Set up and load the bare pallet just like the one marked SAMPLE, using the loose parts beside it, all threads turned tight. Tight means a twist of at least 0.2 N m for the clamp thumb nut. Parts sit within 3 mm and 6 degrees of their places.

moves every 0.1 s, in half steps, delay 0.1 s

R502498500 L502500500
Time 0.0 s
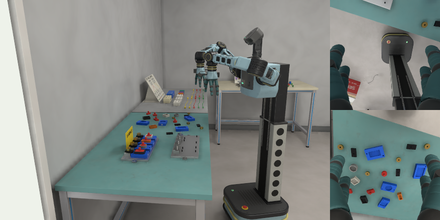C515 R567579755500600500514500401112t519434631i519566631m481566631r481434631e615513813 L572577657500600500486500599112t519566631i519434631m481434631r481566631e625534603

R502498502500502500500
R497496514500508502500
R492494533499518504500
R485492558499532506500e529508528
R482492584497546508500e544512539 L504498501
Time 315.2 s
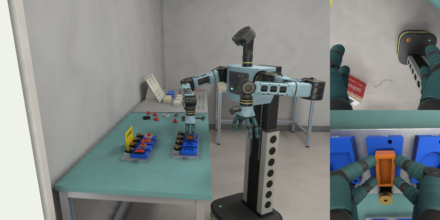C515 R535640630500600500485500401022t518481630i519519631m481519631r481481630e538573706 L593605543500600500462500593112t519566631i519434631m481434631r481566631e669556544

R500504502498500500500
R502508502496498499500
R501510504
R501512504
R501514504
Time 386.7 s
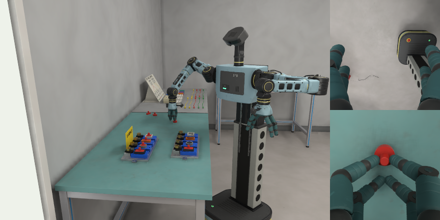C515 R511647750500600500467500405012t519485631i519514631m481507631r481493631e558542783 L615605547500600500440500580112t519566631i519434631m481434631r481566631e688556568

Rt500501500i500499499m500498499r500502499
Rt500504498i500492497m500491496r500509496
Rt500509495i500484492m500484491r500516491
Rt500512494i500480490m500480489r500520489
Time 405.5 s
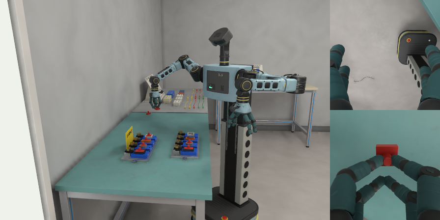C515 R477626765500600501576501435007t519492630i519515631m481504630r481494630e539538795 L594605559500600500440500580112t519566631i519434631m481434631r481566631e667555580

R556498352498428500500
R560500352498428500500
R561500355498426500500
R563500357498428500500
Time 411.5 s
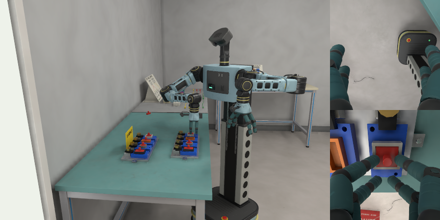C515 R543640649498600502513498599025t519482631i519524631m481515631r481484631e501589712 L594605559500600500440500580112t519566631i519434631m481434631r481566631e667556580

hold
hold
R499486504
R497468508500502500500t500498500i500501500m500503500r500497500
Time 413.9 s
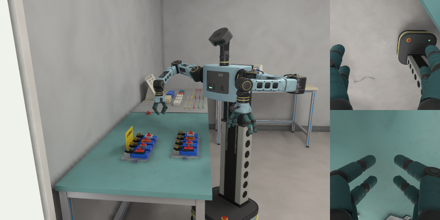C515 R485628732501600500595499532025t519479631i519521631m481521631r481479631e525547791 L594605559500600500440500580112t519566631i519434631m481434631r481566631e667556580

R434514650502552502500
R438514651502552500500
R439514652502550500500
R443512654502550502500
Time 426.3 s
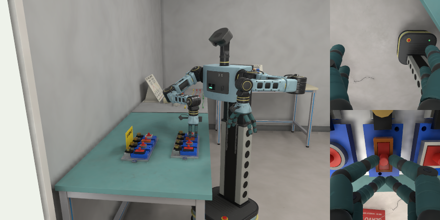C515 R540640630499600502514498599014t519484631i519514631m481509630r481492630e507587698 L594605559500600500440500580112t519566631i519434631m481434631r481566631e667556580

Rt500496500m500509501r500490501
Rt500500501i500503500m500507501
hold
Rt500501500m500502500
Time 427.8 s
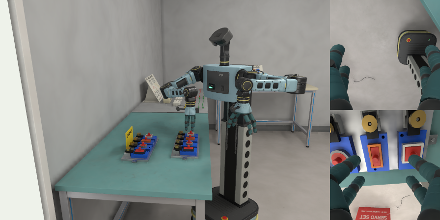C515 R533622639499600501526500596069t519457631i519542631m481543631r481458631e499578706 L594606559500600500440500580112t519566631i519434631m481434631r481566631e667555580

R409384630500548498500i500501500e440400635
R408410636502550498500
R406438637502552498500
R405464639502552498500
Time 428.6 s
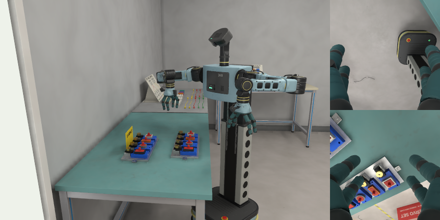C515 R502605680501600499573500568069t519457631i519543631m481543631r481457631e494563756 L594605559500600500440500580112t519566631i519434631m481434631r481566631e667556580

R403500639502554500500
R403500639502552500500
R406500637502552500500
R411498628502548500500
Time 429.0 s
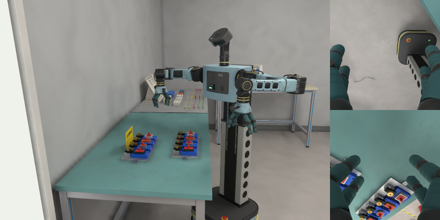C515 R488605699501600499588500547069t519457631i519543631m481543631r481457631e503560772 L594605559500600500440500580112t519566631i519434631m481434631r481566631e667556580

R422498614502544502500
R439498588502534502500
R458500561502524502500
R477500536
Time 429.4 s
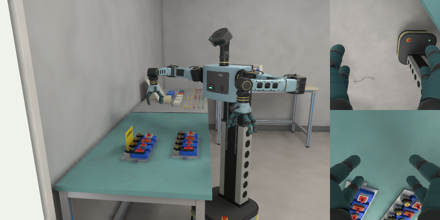C515 R475605717501600499597500525069t519457631i519543631m481543631r481457631e513555783 L594605559500600500440500580112t519566631i519434631m481434631r481566631e667556580

hold
R497498508
hold
hold
hold
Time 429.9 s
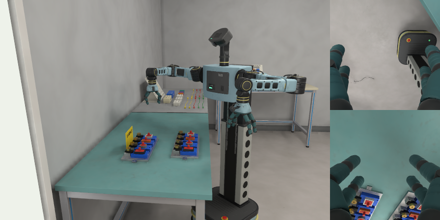C515 R474605719500600500597500522069t519457631i519543631m481543631r481457631e514555784 L594605559500600500440500580112t519566631i519434631m481434631r481566631e667556580

hold
hold
R504500499
hold
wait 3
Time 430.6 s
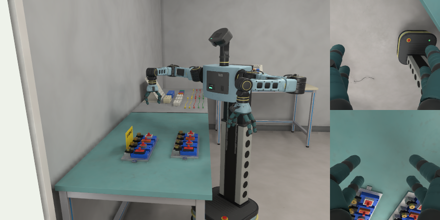C515 R474605719500600500597500522069t519457631i519543631m481543631r481457631e514555784 L594605559500600500440500580112t519566631i519434631m481434631r481566631e667556580

hold
hold
hold
hold
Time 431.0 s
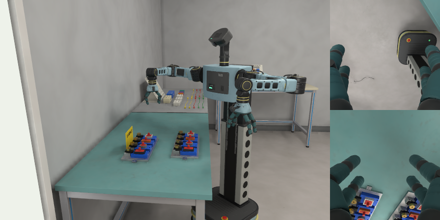C515 R474605719500600500597500522069t519457631i519543631m481543631r481457631e514555784 L594605559500600500440500580112t519566631i519434631m481434631r481566631e667556580

hold
hold
hold
hold
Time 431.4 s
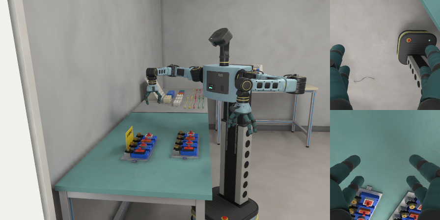C515 R474605719500600500597500522069t519457631i519543631m481543631r481457631e514555784 L594605559500600500440500580112t519566631i519434631m481434631r481566631e667556580

done
